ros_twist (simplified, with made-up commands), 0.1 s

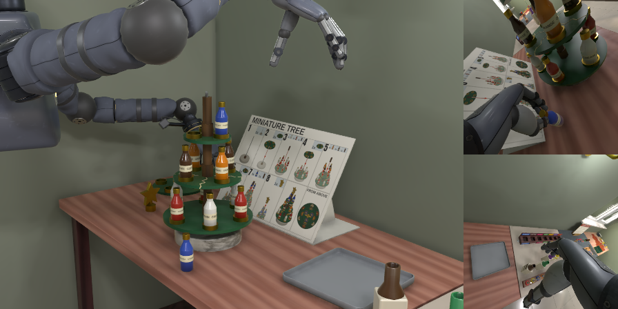R 555 -356 1294, 0 0 -100, 90 -45 0, 96, tips 15 -12 123, 21 106 124, 4 106 125, -13 107 122, -28 104 102. L 567 271 882, 0 0 -100, -43 90 0, 9, tips 15 -33 124, 24 -58 126, 6 -58 125, -10 -42 56, -22 -42 51. Base. Camera 34 -1324 1409, 35 90 -26, 93 -36 0

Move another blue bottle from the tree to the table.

right_twist: {linear: {x: 0.000, y: 0.000, z: 0.000}, angular: {x: 0.00, y: 0.00, z: 0.00}}
right_gripper: {position: 0.096}
right_thumb: {thumb_x: 0.000, thumb_y: 0.000, thumb_z: 0.000}
right_index: {index_x: 0.000, index_y: 0.000, index_z: 0.000}
right_middle: {middle_x: 0.000, middle_y: 0.000, middle_z: 0.000}
right_ring: {ring_x: 0.000, ring_y: 0.000, ring_z: 0.000}
right_little: {little_x: 0.000, little_y: 0.000, little_z: 0.000}
left_twist: {linear: {x: 0.000, y: 0.002, z: -0.033}, angular: {x: -0.02, y: 0.02, z: 0.01}}
left_gripper: {position: 0.000}
left_thumb: {thumb_x: 0.000, thumb_y: 0.000, thumb_z: 0.000}
left_index: {index_x: 0.000, index_y: 0.000, index_z: 0.000}
left_middle: {middle_x: 0.000, middle_y: 0.000, middle_z: 0.000}
left_ring: {ring_x: 0.000, ring_y: 0.000, ring_z: 0.000}
left_little: {little_x: 0.000, little_y: 0.000, little_z: 0.000}
cmd_vel: {linear: {x: 0.000, y: 0.000}, angular: {z: 0.00}}
